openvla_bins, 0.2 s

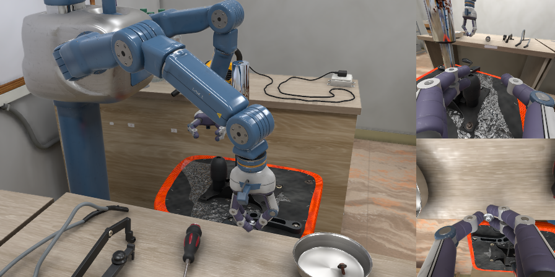R 100 182 924, 9 87 48, -95 -7 30, 5, tips 0 -11 145, 12 10 147, -12 12 146. L -3 -12 1370, -3 55 -84, -100 0 3, 50, tips 0 34 145, 12 -33 147, -12 -33 147. Camera 1364, -2 -91 -42

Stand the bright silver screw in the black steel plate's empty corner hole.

128 125 127 128 128 128 0 128 128 128 128 128 128 128 128 128 128 128 128 128 128 128 101 128 128 128 128 128 128 128 128 128
